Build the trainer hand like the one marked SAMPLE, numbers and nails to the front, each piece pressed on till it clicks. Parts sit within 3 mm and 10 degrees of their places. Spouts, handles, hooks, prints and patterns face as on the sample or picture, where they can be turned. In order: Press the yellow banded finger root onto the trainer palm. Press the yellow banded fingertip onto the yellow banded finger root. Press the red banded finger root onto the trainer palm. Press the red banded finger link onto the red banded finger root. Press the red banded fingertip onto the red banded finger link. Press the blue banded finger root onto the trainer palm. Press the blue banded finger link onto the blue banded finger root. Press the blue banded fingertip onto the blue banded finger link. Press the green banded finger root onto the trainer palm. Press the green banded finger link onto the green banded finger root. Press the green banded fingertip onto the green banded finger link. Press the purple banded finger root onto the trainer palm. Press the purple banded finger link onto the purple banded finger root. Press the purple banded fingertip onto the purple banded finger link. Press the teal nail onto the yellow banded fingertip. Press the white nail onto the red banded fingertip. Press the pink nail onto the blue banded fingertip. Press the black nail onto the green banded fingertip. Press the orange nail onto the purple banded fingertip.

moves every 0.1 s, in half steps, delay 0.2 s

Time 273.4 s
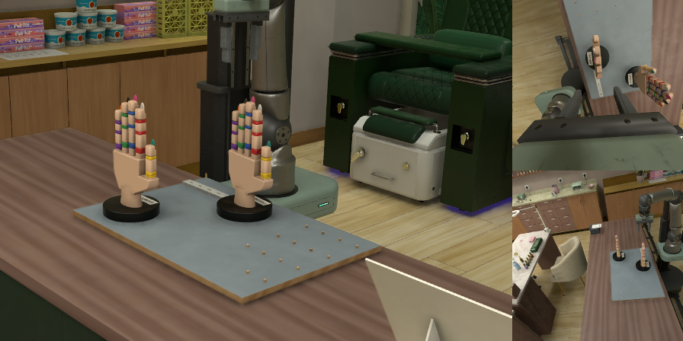C518 R495584695500600498419499442059e508553781

hold
hold
hold
hold
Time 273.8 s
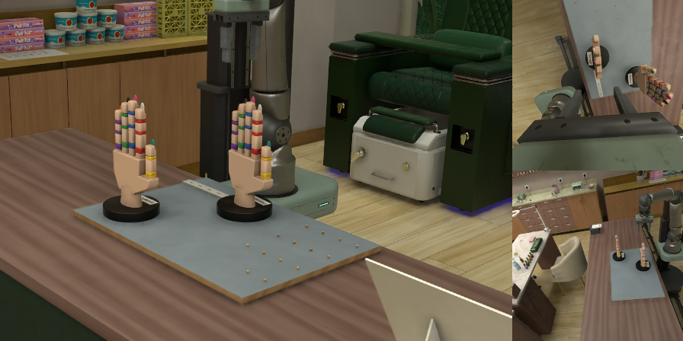C518 R495584695500600498419499442059e508553781

done
